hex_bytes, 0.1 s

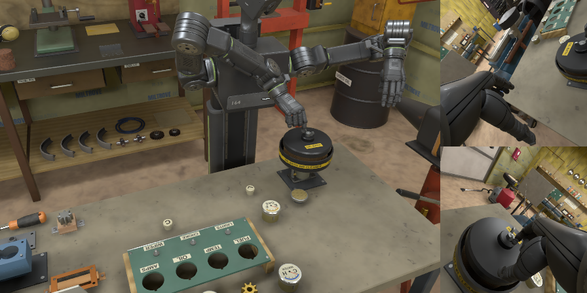R 248 658 1050, 19 98 -11, 59 -20 -78, 30, tips 13 9 104, 12 66 105, 5 37 62, -8 34 56, -18 33 50. L 512 559 1074, -1 100 0, 18 0 98, 81, tips 13 7 104, 18 -86 105, 3 -86 105, -11 -86 102, -23 -84 88. Base. Camera 850, 0 57 82, 100 0 0

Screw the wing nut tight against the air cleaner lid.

81F8787ED88A7CE796C548008368008008008008008008008008008008008008008058087FC80080080001D800800800800800800800800800800800800800800800800800800
